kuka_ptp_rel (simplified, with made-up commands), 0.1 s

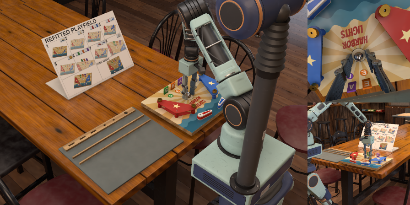R joints 12 51 -29 96 33 43 -57, 475 -282 55, 0 0 -100, 0 100 0, 39. Torso joints 365. Base. Camera -446 907 1154, 55 -57 -61, -72 -69 0

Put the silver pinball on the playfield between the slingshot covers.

PTP_REL {A1 -0.29, A2 -0.92, A3 -0.43, A4 0.03, A5 -0.59, A6 0.87, A7 0.42}
